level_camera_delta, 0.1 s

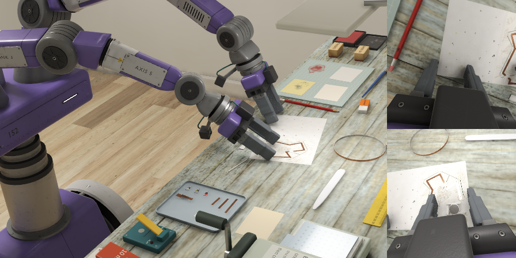R 111 709 1193, 76 62 -18, -26 3 -96, 56. L 138 713 1356, 38 91 -17, -33 -3 -94, 50. Camera 731, -4 48 88, 100 9 0

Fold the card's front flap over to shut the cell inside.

R504502502500499499500 L503501498500499501500
